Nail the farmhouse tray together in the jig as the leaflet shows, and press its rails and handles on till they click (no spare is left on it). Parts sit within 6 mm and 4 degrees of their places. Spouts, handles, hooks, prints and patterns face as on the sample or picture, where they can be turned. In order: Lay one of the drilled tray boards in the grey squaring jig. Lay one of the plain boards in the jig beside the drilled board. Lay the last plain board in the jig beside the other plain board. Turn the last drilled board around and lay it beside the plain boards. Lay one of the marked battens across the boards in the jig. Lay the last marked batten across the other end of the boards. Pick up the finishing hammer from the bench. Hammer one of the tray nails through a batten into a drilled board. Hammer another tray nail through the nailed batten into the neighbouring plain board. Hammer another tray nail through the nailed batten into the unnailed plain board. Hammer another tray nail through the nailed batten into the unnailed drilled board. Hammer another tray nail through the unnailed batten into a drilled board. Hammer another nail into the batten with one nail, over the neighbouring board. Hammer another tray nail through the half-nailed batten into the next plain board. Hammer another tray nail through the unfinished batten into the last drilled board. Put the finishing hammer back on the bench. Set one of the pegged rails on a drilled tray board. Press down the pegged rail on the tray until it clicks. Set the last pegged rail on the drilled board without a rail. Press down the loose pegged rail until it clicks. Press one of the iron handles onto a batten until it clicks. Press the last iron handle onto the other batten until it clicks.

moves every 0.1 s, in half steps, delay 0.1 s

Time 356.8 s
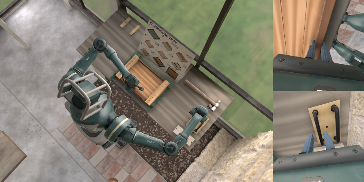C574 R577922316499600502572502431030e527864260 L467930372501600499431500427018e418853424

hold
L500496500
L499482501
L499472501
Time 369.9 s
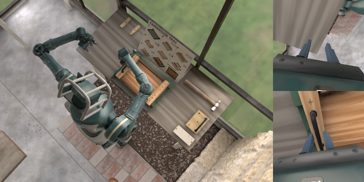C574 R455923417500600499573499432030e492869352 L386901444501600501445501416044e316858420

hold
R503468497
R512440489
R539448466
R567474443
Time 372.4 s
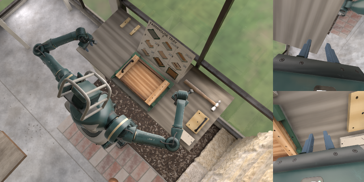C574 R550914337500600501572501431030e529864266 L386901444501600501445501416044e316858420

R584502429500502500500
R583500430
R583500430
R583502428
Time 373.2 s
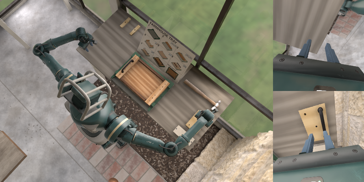C574 R586917307500600502572502430030e527863259 L386901444501600501445501416044e316858420

R512532492e504508507
Re501500501
hold
R499500501
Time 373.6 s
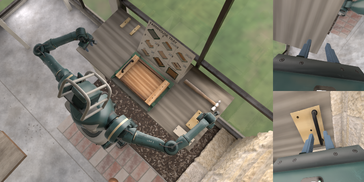C574 R588922305500600502572501430030e527864261 L386902444501600501445501416044e317859420

hold
hold
R501516499
R501532499500500503500
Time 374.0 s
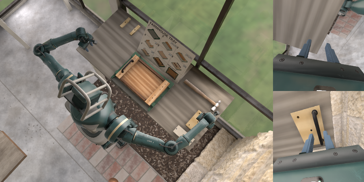C574 R588922305500600502572501430030e527864260 L386901444501600501445501416044e317859420

R501540499
R501534501500500500500
R500520500
hold
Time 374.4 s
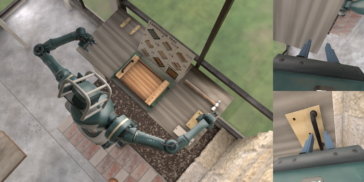C574 R588930305499600502572502430030e527866262 L386901444501600501445501416044e317859420

hold
R500500500500500500470
hold
hold
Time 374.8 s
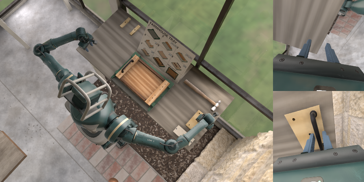C574 R588931305500600502571502430019e527867262 L386901444501600501445501416044e317859420

hold
hold
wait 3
R500484500
R500464500
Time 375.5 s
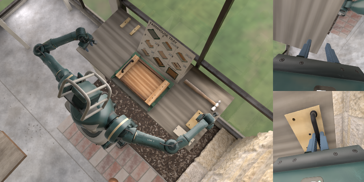C574 R588931305500600502571502430011e527867262 L386901444501600501445501416044e317859420

R499436501
R493418507
R468430524
R440456548
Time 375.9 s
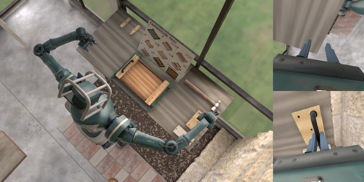C574 R588918306500600502572502430011e527863261 L386901444501600501445501416044e317859420

R425480560
R417494564
R416500565
R416500565
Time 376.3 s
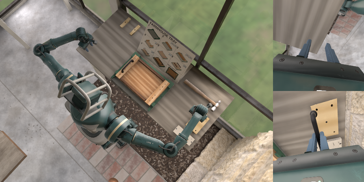C574 R572912317500600502572501430011e526862258 L386901444501600501445501416044e317859420

R414500567
R414500567500498500500
R416500565
R417500567
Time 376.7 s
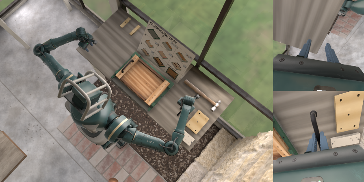C574 R554912332500600501572501431011e527863261 L386901444501600501445501416044e317859420

R417500567e511500547
R416500565e511496553
R416500565
R416498565
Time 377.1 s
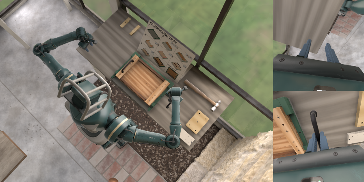C574 R538912344500600501572501431011e530863271 L386901444501600501445501416044e317858420

R416498565499500501500
R420502561
R439518546
R462530530
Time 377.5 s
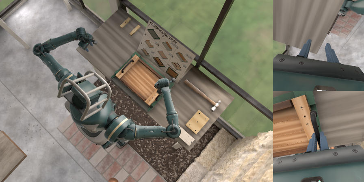C574 R519912358499600500572500431011e531865287 L386901444501600501445501416044e316858420

R483522514
hold
hold
hold
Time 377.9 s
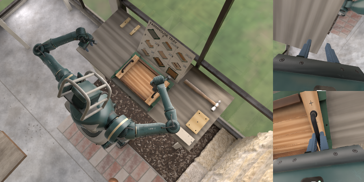C574 R512917364499600500572500431011e531867292 L386901444501600501445501416044e316858420

hold
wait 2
R500510500501498499500
R500522500
R500524500
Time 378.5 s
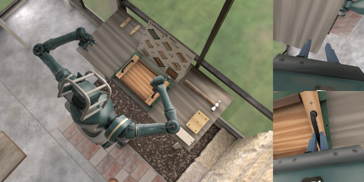C574 R512918364499600500573501431011e531867292 L386901444501600501445501416044e316858420

R501518501
R500518500
R500522500 L500500500
R500522500
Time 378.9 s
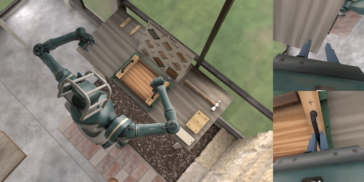C574 R512923364499600500573501431011e530869291 L386901444501600501445501416044e316858420

R500528500
hold
hold
R501528499
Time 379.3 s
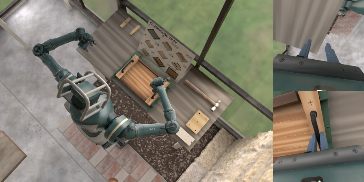C574 R512923364500600501573501431011e530870291 L386901444501600501445501416044e316858420

hold
R500526500499500501500
R500516500
R500506500500500500500
R500498500
R500490500
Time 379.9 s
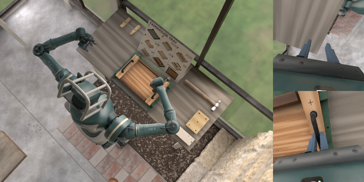C574 R512923364500600501573501431011e530870291 L386902444501600501445501416044e316858420

R500488500
hold
hold
hold
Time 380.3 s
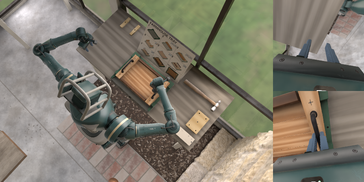C574 R512922364500600501573500432011e530869291 L386901445501600501445501416044e316858420

hold
R500500500
R500506500500498500519
hold
R500502500500500500500
